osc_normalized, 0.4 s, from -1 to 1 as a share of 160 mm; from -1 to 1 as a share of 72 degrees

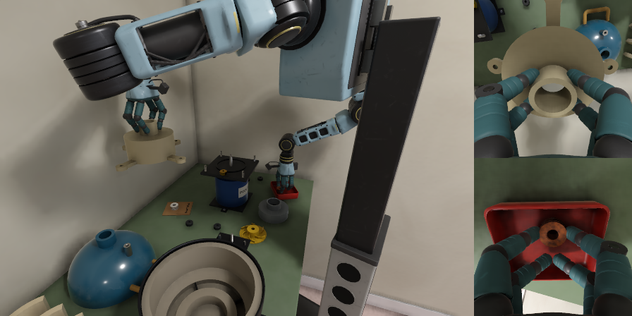R 254 -260 23, 0 0 -100, 69 -72 0, 25, tips 18 -20 131, 19 21 131, -19 7 127, -19 -9 127. L 466 244 397, 0 0 -100, -17 99 0, 30, tips 18 23 130, 19 -23 130, -19 -24 130, -19 24 130. Base. Camera -153 628 594, 55 -73 -40, -80 -60 -1

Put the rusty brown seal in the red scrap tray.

[-0.001, 0.000, -0.008, 0.000, 0.000, 0.000, 0.29, 0.000, -0.064, 0.007, 0.000, 0.082, 0.008, 0.000, 0.080, 0.012, 0.000, -0.073, 0.012, 0.000, 0.000, 0.000, 0.000, 0.000, 0.000, 0.74, 0.000, 0.000, 0.000, 0.000, 0.000, 0.000, 0.000, 0.000, 0.000, 0.000, 0.000, 0.000, 0.000, 0.000, 0.000]
